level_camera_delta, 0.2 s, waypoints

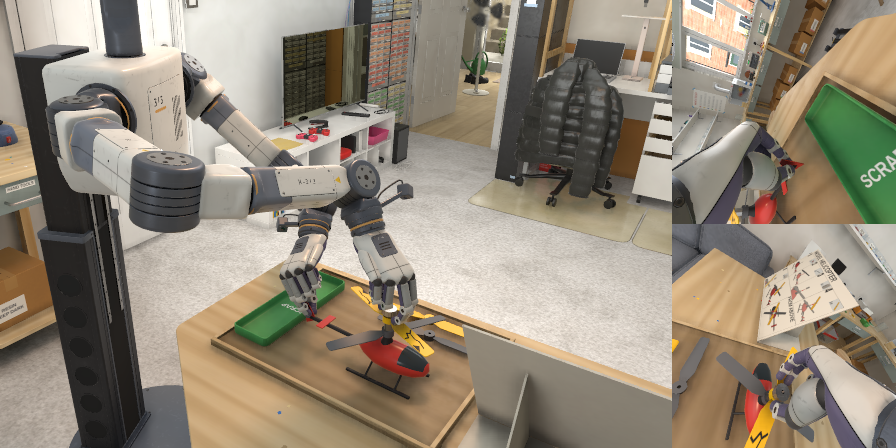R 109 558 856, 1 100 1, 55 0 -84, 30, tips 15 25 124, 24 69 125, 7 69 126, -10 40 66, -21 39 60. L -32 628 958, 33 86 -38, 60 11 79, 0, tips 16 -41 125, 18 -53 126, 6 -45 63, -10 -43 56, -22 -42 51. Base. Camera 1521, 1 42 91, 100 -3 0

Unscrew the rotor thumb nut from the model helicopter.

R500500500499558501499t500499500i500500500m500501500r500500500l500500500 L500500500t501489496i501513495m500500500r500500500l500500500 B500500500
